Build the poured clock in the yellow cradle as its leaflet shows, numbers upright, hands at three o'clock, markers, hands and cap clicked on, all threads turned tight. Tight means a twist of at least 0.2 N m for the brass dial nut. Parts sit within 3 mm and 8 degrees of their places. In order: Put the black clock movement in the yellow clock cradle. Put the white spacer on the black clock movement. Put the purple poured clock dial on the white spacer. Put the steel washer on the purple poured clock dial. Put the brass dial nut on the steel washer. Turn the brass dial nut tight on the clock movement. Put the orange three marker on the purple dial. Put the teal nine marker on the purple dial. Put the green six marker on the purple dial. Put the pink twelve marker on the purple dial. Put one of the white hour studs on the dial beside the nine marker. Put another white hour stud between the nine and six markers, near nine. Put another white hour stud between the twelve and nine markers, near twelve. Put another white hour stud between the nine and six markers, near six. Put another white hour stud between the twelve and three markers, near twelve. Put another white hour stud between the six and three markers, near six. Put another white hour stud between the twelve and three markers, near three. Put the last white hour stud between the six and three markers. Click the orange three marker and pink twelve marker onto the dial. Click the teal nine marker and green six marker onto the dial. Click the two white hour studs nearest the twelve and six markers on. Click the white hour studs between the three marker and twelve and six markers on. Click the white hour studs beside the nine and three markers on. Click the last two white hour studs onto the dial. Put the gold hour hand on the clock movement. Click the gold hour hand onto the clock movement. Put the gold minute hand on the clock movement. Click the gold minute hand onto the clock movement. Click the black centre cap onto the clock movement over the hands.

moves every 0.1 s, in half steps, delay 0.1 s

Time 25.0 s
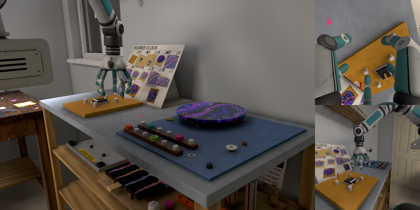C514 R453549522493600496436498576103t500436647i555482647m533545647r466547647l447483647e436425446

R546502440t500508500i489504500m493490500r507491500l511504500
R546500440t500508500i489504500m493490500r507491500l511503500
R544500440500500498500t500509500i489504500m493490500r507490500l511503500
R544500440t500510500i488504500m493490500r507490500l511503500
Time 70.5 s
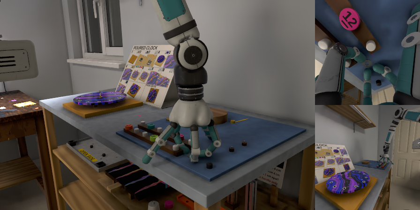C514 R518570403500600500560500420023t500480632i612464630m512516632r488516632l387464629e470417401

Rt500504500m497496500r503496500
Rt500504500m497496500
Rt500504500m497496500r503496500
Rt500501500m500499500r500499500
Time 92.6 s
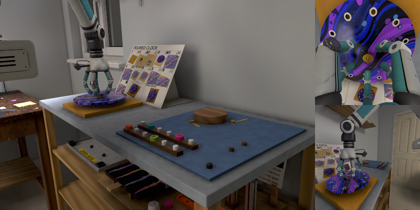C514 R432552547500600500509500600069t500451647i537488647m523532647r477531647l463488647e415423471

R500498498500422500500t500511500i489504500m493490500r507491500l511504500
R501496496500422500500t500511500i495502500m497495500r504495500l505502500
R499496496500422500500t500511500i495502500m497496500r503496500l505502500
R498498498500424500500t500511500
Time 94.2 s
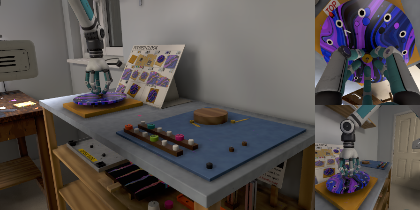C514 R432553547500600500424500435034t500475647i524492646m515520646r485520646l477492646e415423471

hold
hold
R501510496t500501500i499500501r500500501
R501520496502502500500t500503499i498501499m498498499r501498499l502501499
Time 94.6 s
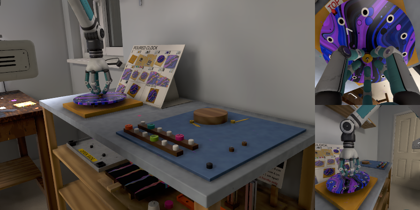C514 R432553547500600500425500434034t500475647i524492646m515520646r485520646l477492646e415423471

R499514496502508502500t500506497i493502497m495494497r504494497l507502497
R499504496500518502500t500503500i498501500m499498500r501498500l502501500
R500500498500538500500t500503501i498501501m499498501r501498501l502501501
R500498498500558500500i499500502m499499502r501499502l496499502
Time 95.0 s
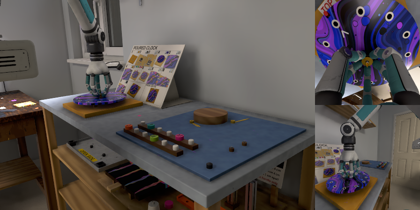C514 R432556547499600500418500443026t500479646i520493646m512517645r487517645l480494645e416425472

R499496496500576500500t500504501i496501501m498497501r502497501
R499496496500592500500t500501500i495501500m499498500r503496500
R498498498500598500500t500500499i494502499m500500499r501499499
R500498498500600500500t500503499i498501499m498498499r501497499l501500500
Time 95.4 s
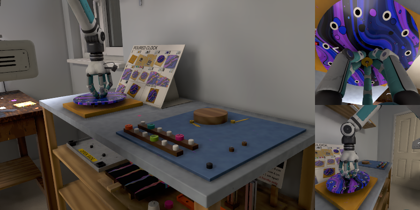C514 R432556547499600500400499501024t500480648i517494647m512515647r489517648l477493647e416425472

R500498498500600500500t500507497i494504496m495494497r504492496l507502497
R500498498500600500500t500510495i489505493m492490494r507488493l512504494
R500498498500600500500t500511495i486505492m491488493r509485491l513504494
R500498498500600500500m492488493l510503495
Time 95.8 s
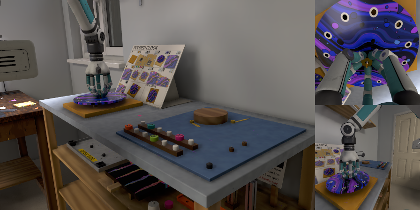C514 R432556547500600500429500571021t500483646i515494646m510514646r489517647l480494645e416425472

R500496498500600500500t500510495i488505493
R500496498500600500500
R503496496500600500500i489506493
R503496496500598500500
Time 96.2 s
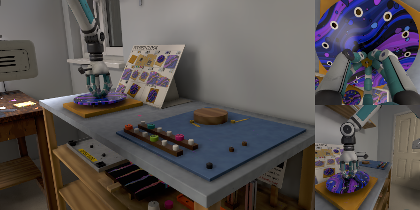C514 R432556547500600500499500600020t500483647i515494646m510514646r490517647l480494645e415425472

R501496496500600500500
R501498494500600500500
R501498494500600502500
R501498494500600502500
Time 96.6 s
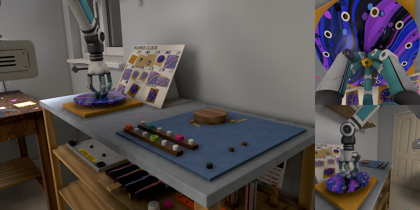C514 R432556547500600500568500573020t500483647i515494646m510514646r490517647l480494645e415425472

R501498494500600500500
R499498494500600500500i489506494m492488492r506485492
R499498492500600500500
R501498494500600500500
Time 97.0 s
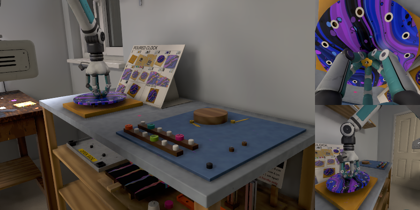C514 R432556547500600501600500504020t500483647i515494646m510514646r490517647l480494645e416425472

R499498494500600502500
R499496494500600502500
R499496494498600500500
R499498494498598500500
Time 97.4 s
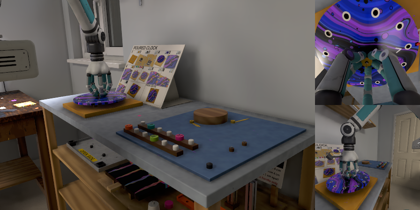C514 R432556547500600501575501433020t500482647i515494646m510513646r490517647l480494645e416425472

R497498495500598500500i490506494m493490493r506487493l508503496
R497496495500584500500t500505498i496503498m497495497r503494497l504501498
R497496495500560502500t500499500i500499500m500499500r499500500l499500500
R497498495500514500500m500501500
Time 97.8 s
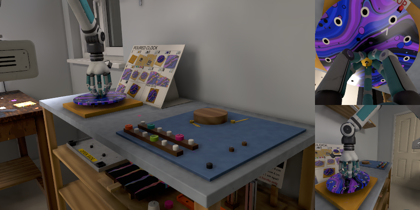C514 R432556547500600500517500401021t500482647i516493647m511514646r490517647l480494645e416425472

R499498496500466500500t500499500i500500499m500501500r499500500
R497496495500432500500i501501499r499501499l499500499
R499498496500410500500t500499499i501500499m501501499r499502500l498499500
R498498498500400500500t500497499i504499499m503503499r498503500l496498500
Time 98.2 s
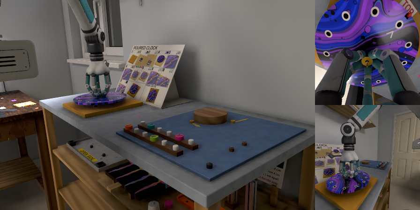C514 R432556547500600500546500411025t500479648i518493647m511516647r489518646l479493645e416425472

R500498498500400500500t500496499l497499500
R498498498500402500500t500497500l499500500
R501498496500400500500i502499501l500500501
R501496496502400500500i502500501m501501501r499500500
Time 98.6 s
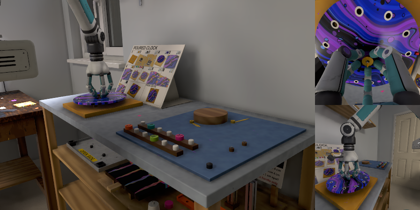C514 R432556547500600500595500469032t500476647i521492646m514518646r487520647l476492645e415425472

R501496496502400500500l501500501
R500498498500400500500i501501500
R498498498500400498500
R498498498500402498500
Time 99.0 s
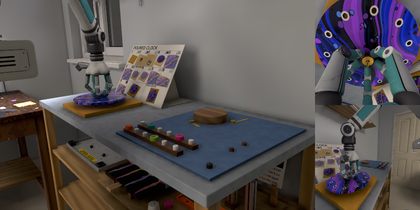C514 R432556547500600500590500544033t500475647i523492647m515519647r486520647l477492646e416425472

R500496498500402500500
R500498498500400500500
R500498498500400500500
R499498496500400500500
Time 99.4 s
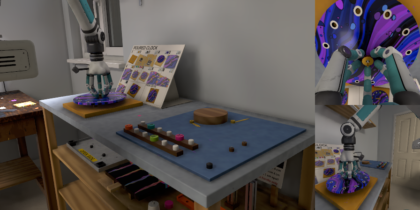C514 R432556547500600500534500594033t500475647i523492646m515519647r486520647l477492646e416425472

R499496496500400500500
R500496498500400500500
R500498498502402500500
R499498496502402500500
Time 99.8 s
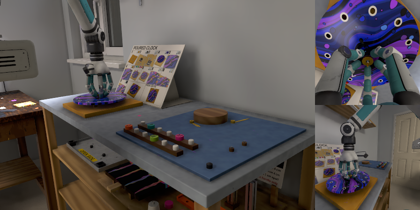C514 R432556547500600500459500591033t500475647i523493646m515519647r486520647l477492646e416425472

R499498496500400498500
R500498498500400498500
R500498498500400500500
R500496498500400500500
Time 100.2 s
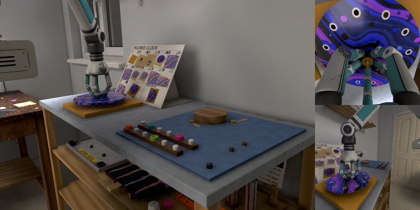C514 R432556547500600500407500537033t500475647i523493646m515519647r486520647l477492646e416425472

R498496498500400500500
R498498498502400500500
R501498496502408500500t500503500i497501500m497497500r502497500l502501500
R501498496500424498500t500505500i496501500m496496500r503495500l504501500
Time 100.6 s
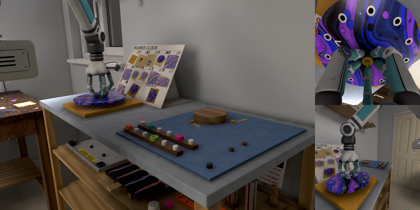C514 R432556547499600500408499462033t500476647i523493646m515519647r486520647l477492646e416425472

R500498498500446498500t500505500i496501500m496496500
R498498498500474500500t500505500i495502500m496495500r503495500l504502500
Rt500505500i495502500m498497500l504502500
Rt500501500i499500500m499498499r501498499l501501500
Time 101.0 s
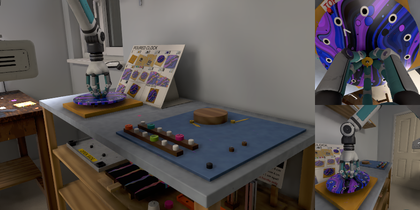C514 R432556547500600500425500434023t500481647i519494647m511516648r488516648l480493647e416425472

Rt500504497i495502497m496494496r505494496l506502497
R499498496500504500500t500508495i490503494m492489493r508490493l511504494
R499498496502512500500t500511494i486504492m491487491r510487491l514505492
R500498498502526500500i487504493m491488492r509488492
R500498498500544500500i488504493r508489493l513504493
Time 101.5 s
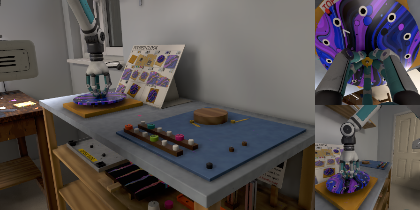C514 R432556547500600500422500437020t500481647i517494646m511514647r489514647l481494646e416425472

R500498498500566500500t500510495m490490493l513503493
R500498498500584500500
R500498498500596500500
R500498498500600500500
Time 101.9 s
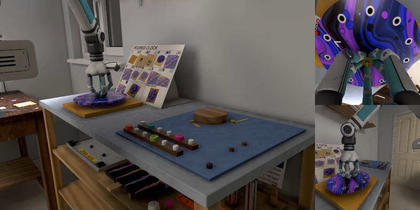C514 R432556547500600500402500480020t500482647i517494646m511514647r489515647l482494646e416425472

R501498496500600500500
R501498496500600500500
R501498496500600500500
R501498496500600500500i488503494m489490493
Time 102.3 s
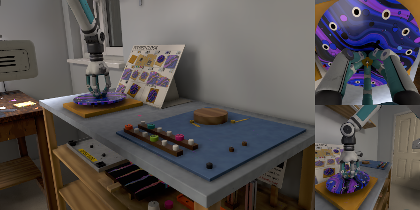C514 R432556547500600500416500554020t500482646i517495646m511514647r489515647l482494646e415425472

R501498496500600500500
R501498496500600500500
R501498496500600500500
R499498496500600500500
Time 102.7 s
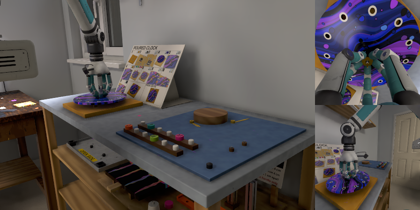C514 R432556547500600500478500598020t500482646i517494646m511514647r489515647l482494646e415425472

R499498496500600500500m488491492l513503493
R501498496500600500500
R501498496500600502500
R501496496500600502500
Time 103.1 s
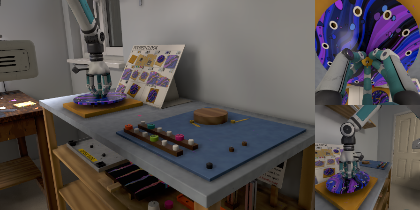C514 R432556547500600500552500585020t500482646i517494646m511514647r489515647l482493646e415425472

R499496496500600500500
R499498496500598500500
R499498496500598500500
R499496496500600500500
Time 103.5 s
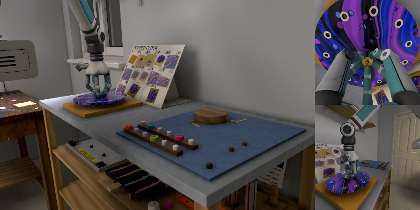C514 R432556547500600500597500525020t500482647i517494646m511514647r490515647l482493646e416425472

R499496496500600500500
R499498496500600500500
R499496496500600500500
R499496496502600500500i487502493
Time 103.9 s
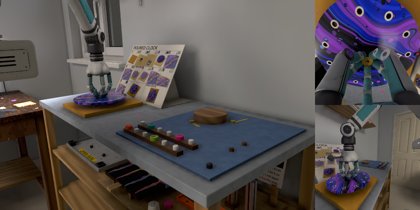C514 R432556547500600500587500451020t500482646i518494646m511514647r490515647l482493646e415425472

R499498496502600500500
R499496496500596500500t500507496i491502495m491494495r505492495l509503495
R498496498500576502500t500502499i497501499m497498499r501498499l503501499
R498498498500544500500t500500499i500501500m500501500r500501500l499500500
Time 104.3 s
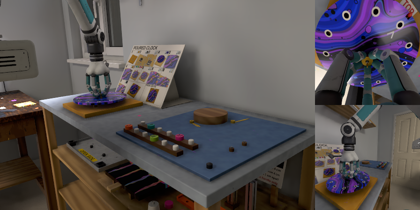C514 R432556547500600500530500404020t500481647i518494646m511514647r490514647l482493646e415425472

R498498498500494500500t500499500i501500500m500501500r500501500
R498498498500450500500m500501500r499501500
R501498496500422500500t500499500i501500500m500501500l499499500
R500498498500406500500t500497500i502498500m502503500r498503500l497499500
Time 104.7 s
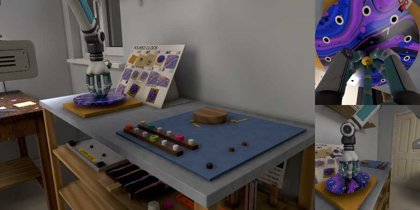C514 R432556547500600500523500403023t500480647i520494647m511516647r489516647l480493647e415425472

R500498498502402500500t500496499i504498499m504504499r498504499
R498498498502400500500r498503500
R501498496500400500500i502499500
R500496498500400500500
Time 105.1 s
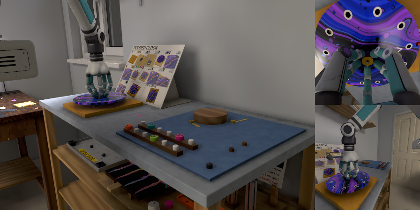C514 R432556547500600501586500449031t500476646i523493646m514519646r486519646l478492647e415425472

R500496498500400500500
R500498498500400500500t500500501m499500501
R499498496500402500500l499500500
R499498496500402500500
